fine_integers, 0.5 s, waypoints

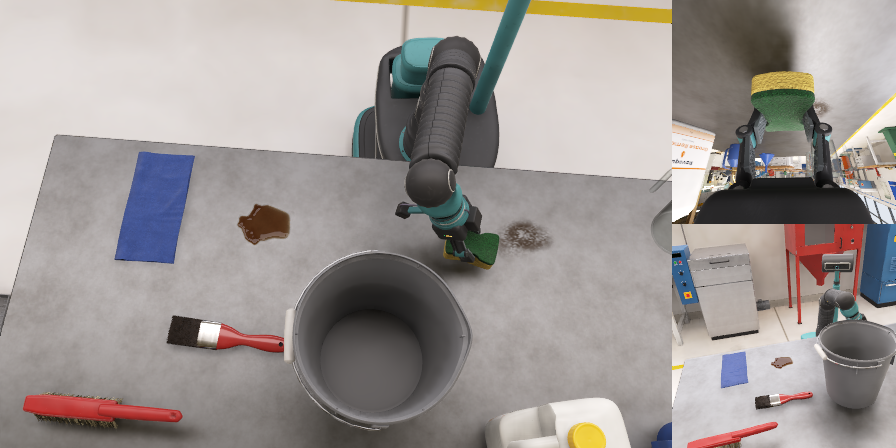R 554 -32 950, 13 44 -89, -96 29 0, 46. Camera 948 -296 2090, -36 1 -93, 2 100 0
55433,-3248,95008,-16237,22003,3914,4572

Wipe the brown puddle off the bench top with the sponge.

53374,-12782,94745,-11878,24258,2887,4417
